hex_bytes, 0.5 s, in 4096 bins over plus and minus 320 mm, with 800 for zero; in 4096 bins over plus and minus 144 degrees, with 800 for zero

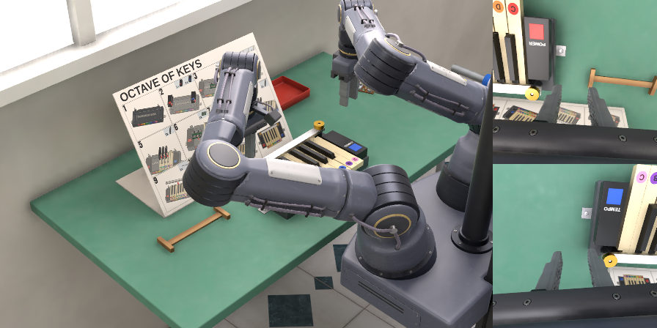R 234 994 1634, -1 100 0, -61 -1 -80, 34. L -26 987 1370, 0 100 0, -72 0 -70, 34. Base. Camera 1132, -1 59 81, 100 2 0

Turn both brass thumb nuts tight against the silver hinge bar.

82A7DC7E58077FD7E0B18800800800800800800AFB800800800
